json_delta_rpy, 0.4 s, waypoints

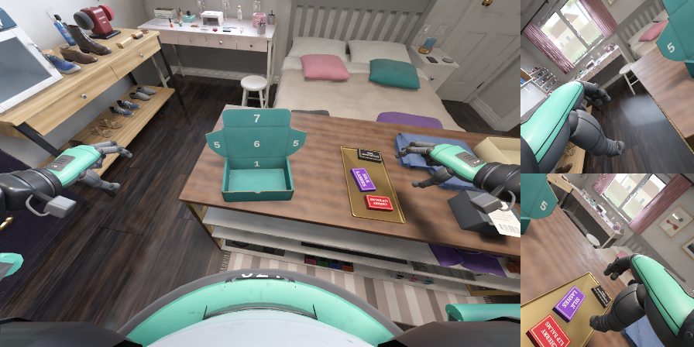R 381 -404 997, 39 9 -92, 87 30 39, 73, tips 15 3 124, 24 91 126, 6 91 125, -10 40 66, -22 39 60. L 367 394 999, 42 -8 -90, -89 16 -43, 72, tips 15 -3 125, 24 -90 125, 6 -90 125, -10 -40 66, -21 -39 60. Base. Head 0 52. Camera 83 22 1376, 59 -1 -81, 0 -100 2

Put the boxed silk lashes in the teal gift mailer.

{"right": {"position": {"x": 23.9, "y": 7.2, "z": -20.5}, "rotation": {"roll": -5.2, "pitch": 5.9, "yaw": 23.3}, "thumb": {"thumb_x": 0.0, "thumb_y": -0.1, "thumb_z": 0.0}, "index": {"index_x": 0.0, "index_y": 0.2, "index_z": 0.0}, "middle": {"middle_x": 0.0, "middle_y": 0.5, "middle_z": 0.0}, "ring": {"ring_x": 0.2, "ring_y": -0.5, "ring_z": -0.5}, "little": {"little_x": 0.1, "little_y": 0.1, "little_z": 0.0}}, "left": {"position": {"x": -0.5, "y": 0.7, "z": -0.1}, "rotation": {"roll": 0.1, "pitch": 0.1, "yaw": 0.0}, "grip": 0.74, "index": {"index_x": -0.1, "index_y": 0.2, "index_z": 0.0}, "middle": {"middle_x": 0.0, "middle_y": 0.2, "middle_z": 0.0}, "ring": {"ring_x": 0.0, "ring_y": 0.0, "ring_z": 0.1}, "little": {"little_x": 0.2, "little_y": 0.0, "little_z": 0.1}}}
